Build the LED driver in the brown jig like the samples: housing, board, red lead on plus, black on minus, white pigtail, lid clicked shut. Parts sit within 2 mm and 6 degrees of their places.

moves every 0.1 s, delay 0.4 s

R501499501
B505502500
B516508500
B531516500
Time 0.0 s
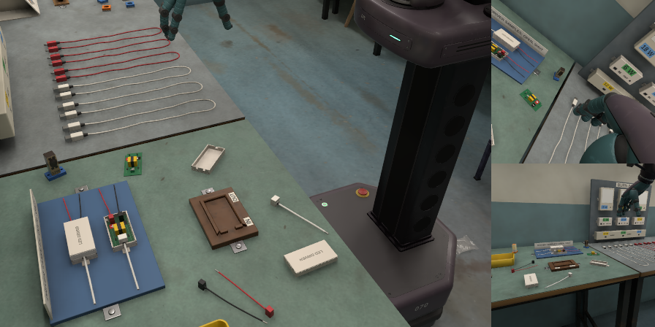C539 R477593473500600500408500462096t515488623i521606624m504606625r487607622l472604602e562484514

B541521500
B542522500
B534517500
B519510500
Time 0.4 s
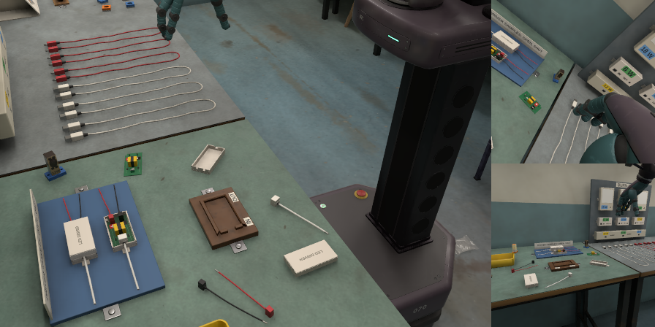C539 R473593469500600500408500462096t515488623i521606624m504606625r487607622l472604602e558483509

hold
hold
hold
hold
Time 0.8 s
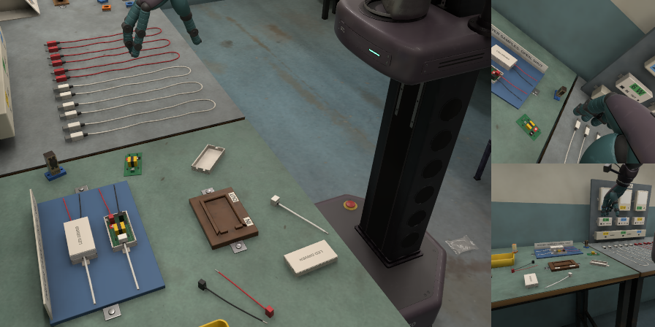C539 R462594456500600500408501462096t515488623i521606624m504606625r487607622l472604602e548484498

hold
hold
hold
hold
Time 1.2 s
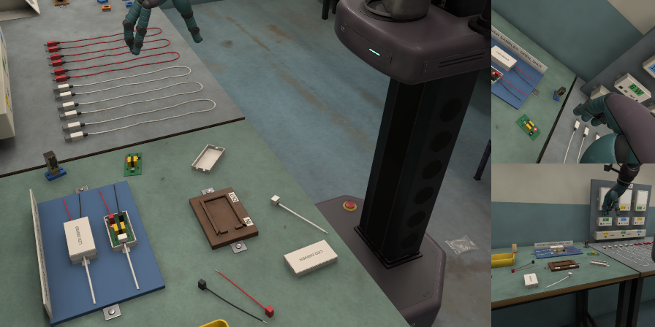C539 R463593457500600500408500462096t515488623i521606624m504606625r487607622l472604602e548483497

Rm500498500
Ri498500500m500481499r500489501l500498501
Ri496500500m500456485r500458494l502476507
Ri495500500m502444462r502436467l506446496
Ri496500500m502457456r503447447l507438468
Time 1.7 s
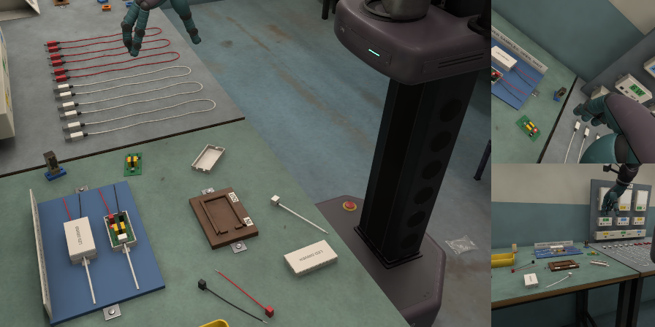C539 R463593456500600500408500462096t515488623i521606624m504606625r487607622l472604602e548483497

Rm502480467r502475452l504460454
Rl502486464
Rm500498493r500500493
Rt500501501i500498501m500500495r500500497l501501493
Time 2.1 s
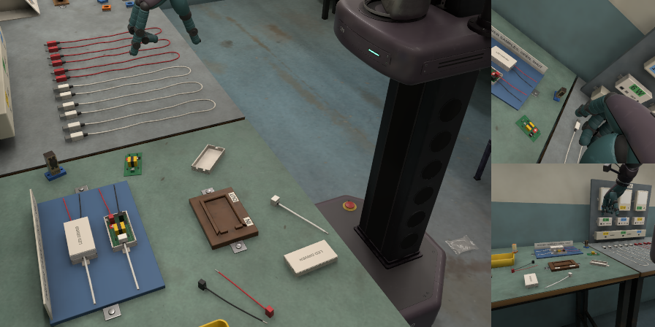C539 R462593456500600500408500462074t515488623i516605624m505549592r489544593l477552599e548484497

R502502500500496500500t500512501i500483501
R504506499500490500500i500484501
R506512498500480500500t500514501i500487500
R508517496500472500500i500489500
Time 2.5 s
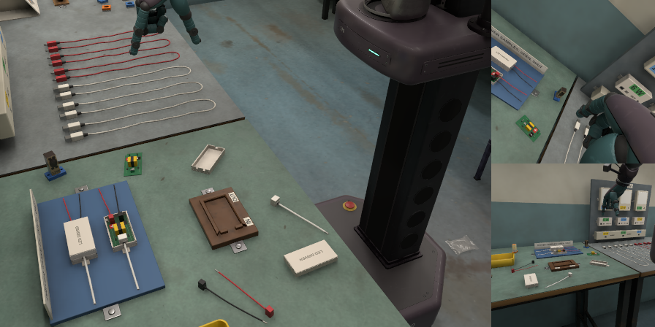C539 R462593456500600500408500462071t515488623i515605624m506543576r490540567l479538563e548483497

R511522494499462500500t500505498i500494500e460531567
R513527492499453500500t500509499i500494500e453547577
R515530492498446500500t500503500i500499500e448562578
R515532491498443500500t500513500i500486499m500500499r500500499l500500499e447572567
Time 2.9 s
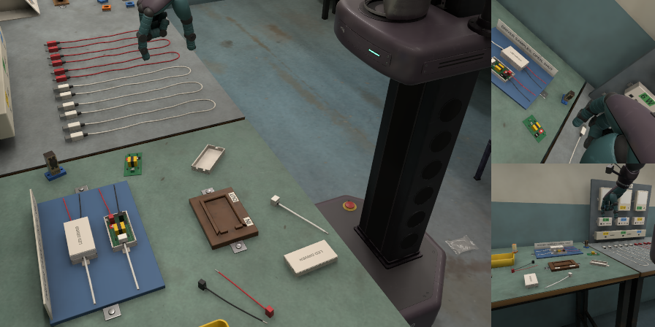C539 R464596456500600501414501449049t515502625i515589625m506544574r490540566l479539559e545485502

R515533491499442500500t500505500i500497500m501500500r500500501l500499500e449576549
R516535490499442500500r500500501e450575528
R516536490500442500500m500500501l500500501e453570510
R517537490500442500500e456563493
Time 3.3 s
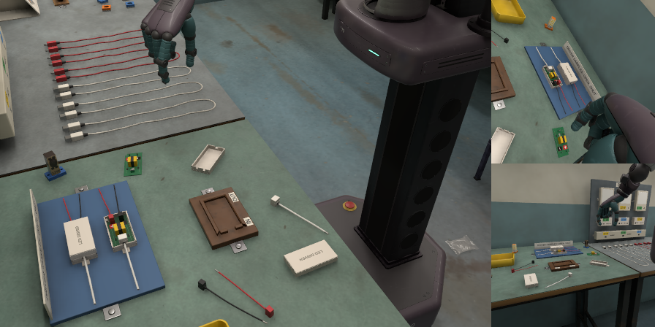C539 R469607452500600500462501407037t515510624i515580625m506544574r490540565l479539559e525504531

R516538490500442500500
R517539490500442500500
R515538491500446500500
R514537492500452500500
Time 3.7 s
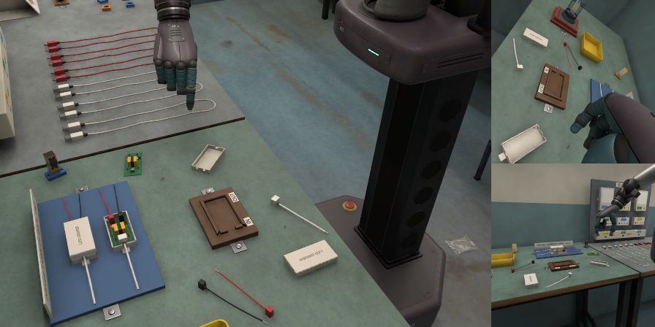C539 R474619449500600500530500405032t515514624i515579625m506543574r490540566l478539560e509529538

R511534494500463500500
R508530496500476500500
R505521499500487500500
R503511500
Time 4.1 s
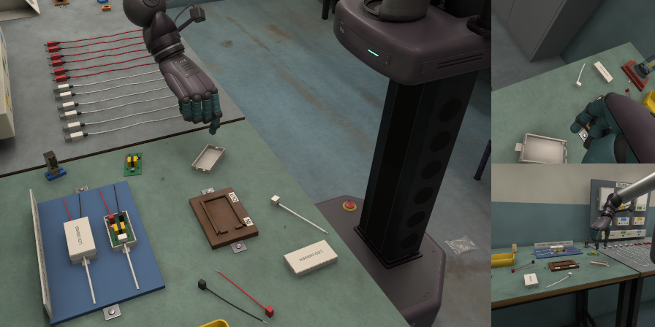C539 R479633446500600500582500443032t515514624i515579625m506544574r490540566l478539560e497545526

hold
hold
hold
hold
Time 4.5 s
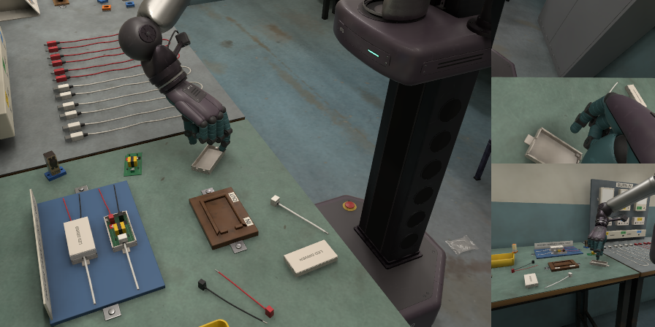C539 R481641445500600500593500462032t515514624i515579625m506544574r490540566l478539560e493551520

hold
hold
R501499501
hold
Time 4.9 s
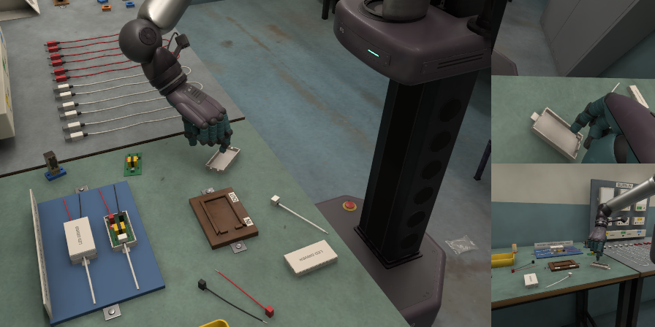C539 R481642445500600500593500463032t515514624i515579625m506544574r490540566l478539560e493551520

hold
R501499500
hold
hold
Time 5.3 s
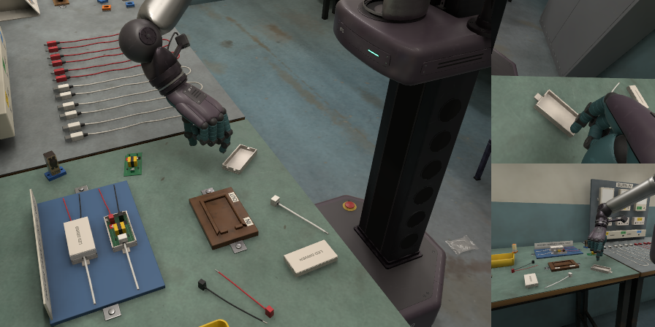C539 R481641445500600500593500463032t515514624i515579625m506544574r490540566l478539560e493551520

R503495500
R505489501500501501500
R514485500500503501500
R526486500500505501500
R537493499500506500500e507489514
R542501499500507500500e507492515
R536508499500506499500
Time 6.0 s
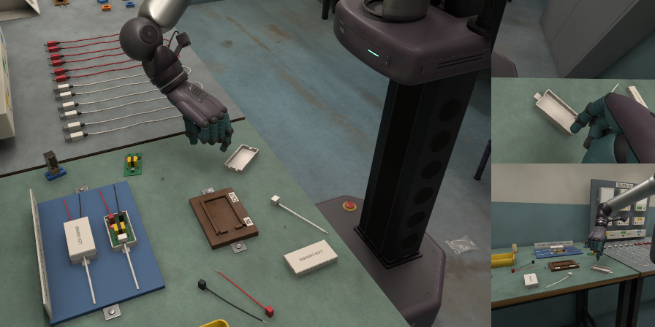C539 R481639445500600500593500462032t515514624i515579625m506544574r490540566l478539560e494548521

R524513500
R511512500500502500500
R504508500
hold
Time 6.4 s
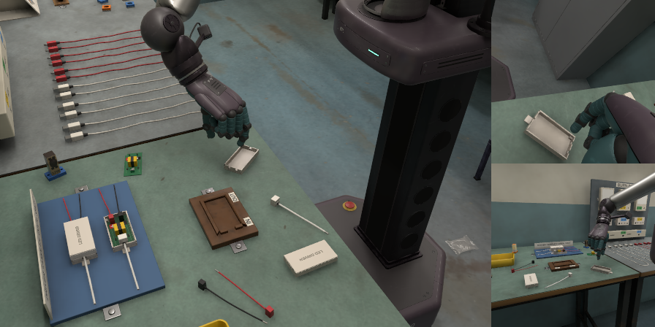C539 R493638444499600500590501456032t515514624i515579625m506544574r490540566l478539560e497545526

hold
hold
R501500500
R501502500
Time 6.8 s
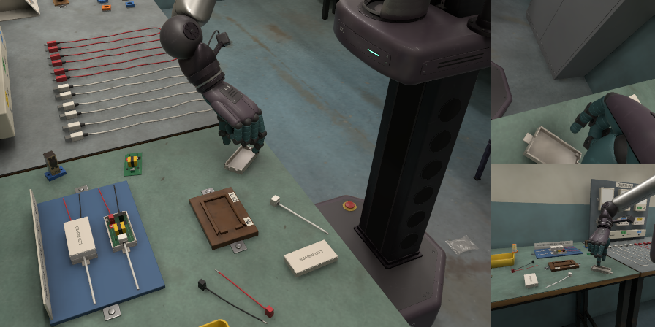C539 R497641444499600500588501453032t515514624i515579625m506544574r490540566l478539560e496546526

R501504500
R501506500
R501507501
R502507501
R501507500
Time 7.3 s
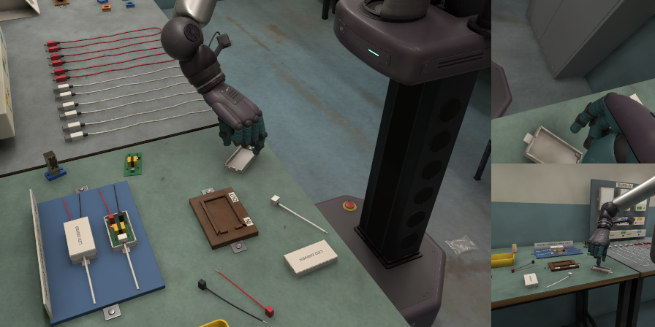C539 R498642444499600500588500453032t515514624i515579625m506544574r490540566l478539560e496546526

R501506500
R501506500
R501506500
R501507500
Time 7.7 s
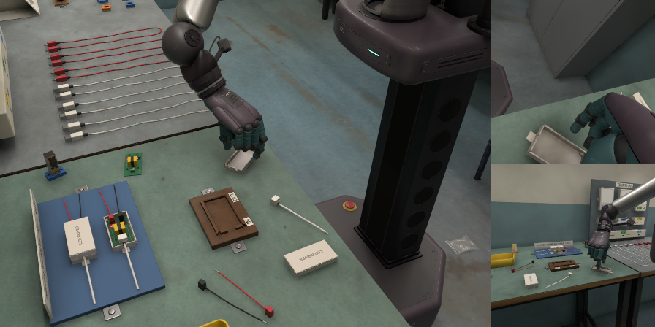C539 R498645444500600500588500453032t515514624i515579625m506544574r490540566l478539560e496548525

R501507500
R501507501
R501506501
R500506501
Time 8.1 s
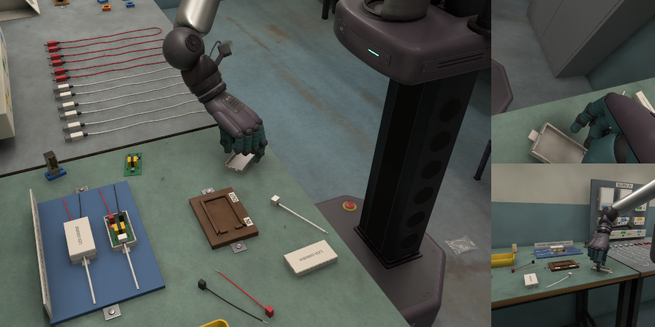C539 R498647444500600500588500453032t515514624i515579625m506544574r490540566l478539560e495549525

R501499500
hold
R501499500i499501500
hold
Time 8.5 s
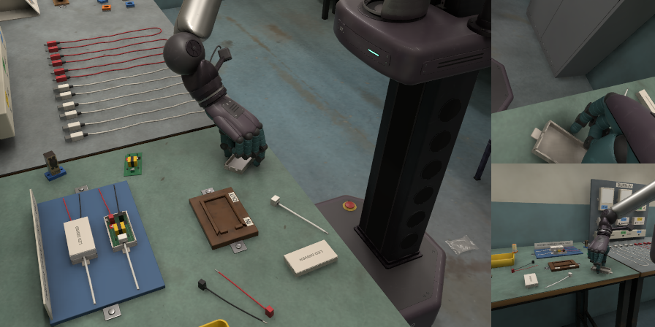C539 R498649444500600500588500453032t515514624i515578625m506544574r490540566l478539560e495551524

hold
hold
R500498501
R500497501
hold
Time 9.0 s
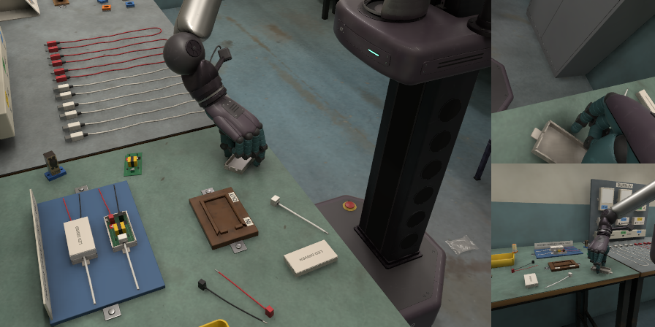C539 R498649444500600500588500453033t515514624i515579625m506544574r490540566l478539560e495550524

R501498500
hold
hold
Rt500505500i501495500
hold
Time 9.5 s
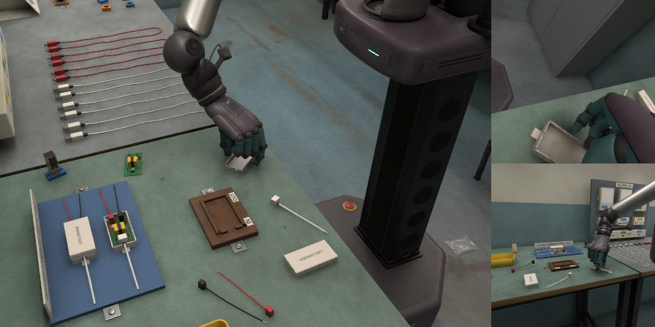C539 R498648444499600500588500453033t515514624i515579625m506544574r490540566l478539560e495550524

Rt500505500
Rt500504500i500496500
Rt500504500i500496500
hold
Rt500499500i499500500
Rt500504499i500496499m500500499r500500499l501500499
